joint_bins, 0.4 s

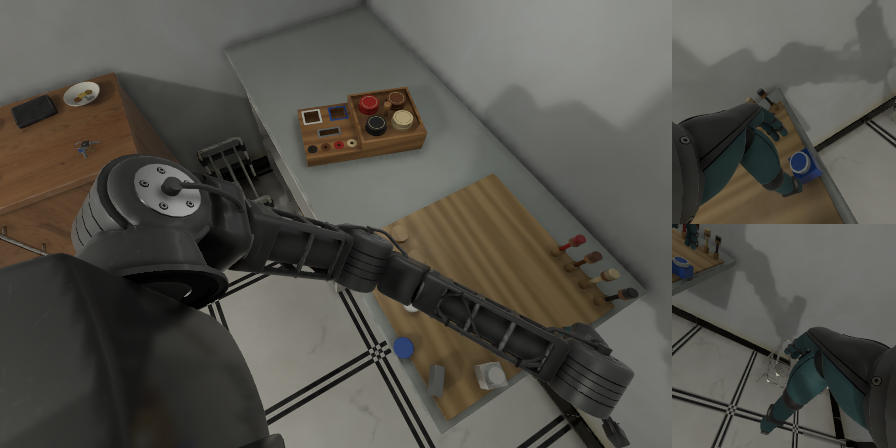R joints -54 54 47 131 58 -57 14, 367 -466 928, 0 0 -100, 100 0 0, 96, tips 15 -12 123, 21 106 124, 4 106 125, -13 107 122. L joints 42 -1 -53 76 0 -84 60, 600 -51 860, 0 0 -100, -99 -16 0, 71, tips 15 -4 124, 24 -90 125, 6 -90 125, -10 -40 66. Torso joints 357. Base. Head 72 64. Camera 179 58 1500, 14 42 -90, 95 -31 0

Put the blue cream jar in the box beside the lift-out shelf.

128 128 128 128 128 128 128 255 128 128 128 128 128 128 128 128 128 128 128 128 128 127 125 122 128 133 132 187 128 128 128 128 128 128 128 128 128 128 128 128 128 128 128 128 128 128
